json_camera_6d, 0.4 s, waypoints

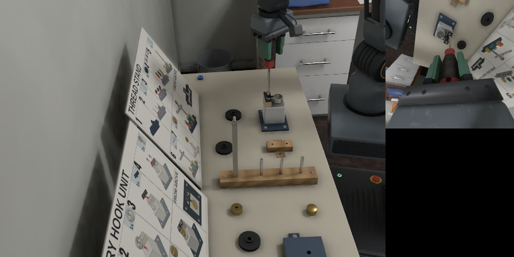R 206 -206 1104, 7 79 61, -81 40 -42, 32. Base. Camera 807, -8 -77 -63
{"arm": {"position": [0.206, -0.206, 1.104], "rotation": [0.576, 0.465, -0.672, -0.814, 0.402, -0.420], "gripper": 0.032}, "base": [0.000, 0.000, 0.000]}

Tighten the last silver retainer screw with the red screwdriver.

{"arm": {"position": [0.206, -0.206, 1.105], "rotation": [0.793, 0.322, -0.517, -0.604, 0.525, -0.600], "gripper": 0.022}, "base": [0.000, 0.000, 0.000]}
